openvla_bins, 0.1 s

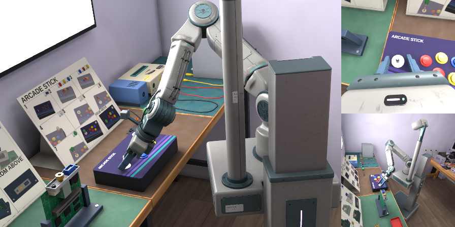R -148 156 1554, -54 71 45, 15 -45 88, 48. Base. Camera 867, -9 -90 -43

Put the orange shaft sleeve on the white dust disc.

127 123 126 128 128 128 111 128 128 128
